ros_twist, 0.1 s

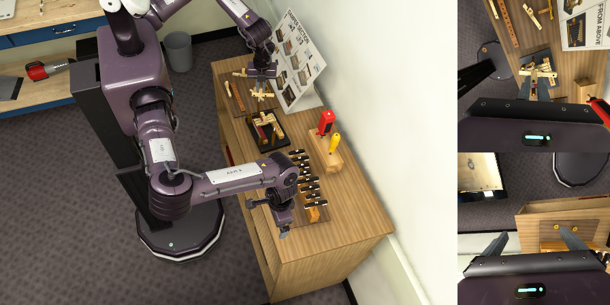R 362 -497 212, 0 0 -100, 0 100 0, 110. L 492 49 222, 0 1 -100, 94 -35 -1, 13. Base. Camera 149 -869 1229, 11 54 -83, 96 -26 -4

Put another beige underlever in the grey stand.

right_twist: {linear: {x: 0.000, y: 0.000, z: 0.000}, angular: {x: 0.00, y: 0.00, z: 0.00}}
right_gripper: {position: 0.110}
left_twist: {linear: {x: 0.010, y: -0.141, z: 0.013}, angular: {x: -0.01, y: -0.03, z: 1.20}}
left_gripper: {position: 0.000}
cmd_vel: {linear: {x: 0.000, y: 0.000}, angular: {z: 0.00}}
